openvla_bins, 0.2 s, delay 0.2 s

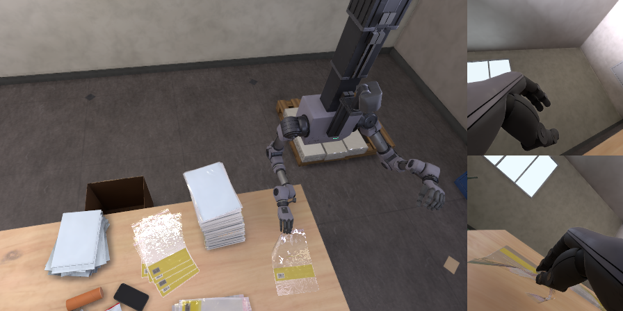R 306 423 1629, 3 99 15, 12 14 -98, 0, tips 14 37 125, 21 50 126, 5 49 126, -11 47 122, -28 49 110. L 872 227 1347, -52 85 -10, -3 10 99, 40, tips 15 -19 124, 23 -74 126, 5 -75 125, -13 -75 122, -34 -75 109. Base. Camera 1608, 6 -59 -81

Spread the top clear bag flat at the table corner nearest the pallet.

133 127 123 126 118 131 0 128 128 128 128 128 128 128 128 128 128 128 128 128 128 128 128 128 128 128 128 128 109 128 128 128 128 128 128 128 128 128 128 128 128 128 128 128 128 128 128
